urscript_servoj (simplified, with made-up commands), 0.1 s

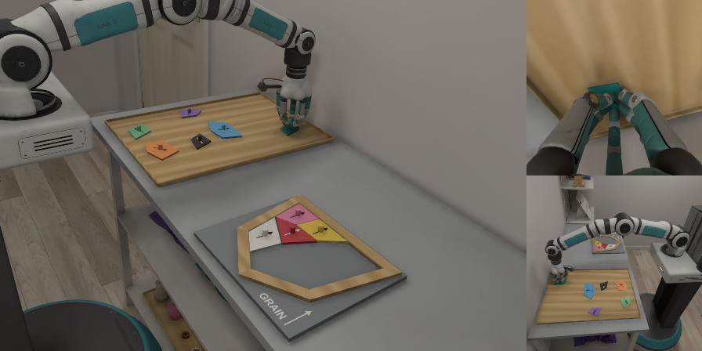R joints -2 70 45 0 65 -12, 790 31 29, 0 0 -100, 97 24 0, 9, tips 0 -12 148, 12 -4 148, 8 11 148, -7 11 148, -12 -4 148. Torso joints 668. Base. Camera -70 -1023 641, 51 70 -51, 83 -56 6
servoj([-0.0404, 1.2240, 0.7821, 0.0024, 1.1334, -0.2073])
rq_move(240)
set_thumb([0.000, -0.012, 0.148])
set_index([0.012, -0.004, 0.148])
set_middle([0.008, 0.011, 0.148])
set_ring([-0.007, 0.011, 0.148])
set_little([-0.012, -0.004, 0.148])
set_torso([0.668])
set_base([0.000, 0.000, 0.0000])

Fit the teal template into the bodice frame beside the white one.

servoj([-0.0377, 1.1807, 0.8146, 0.0025, 1.1429, -0.2100])
rq_move(255)
set_thumb([0.000, 0.004, 0.137])
set_index([-0.012, 0.004, 0.131])
set_middle([-0.007, -0.010, 0.131])
set_ring([0.007, -0.009, 0.131])
set_little([0.012, 0.004, 0.131])
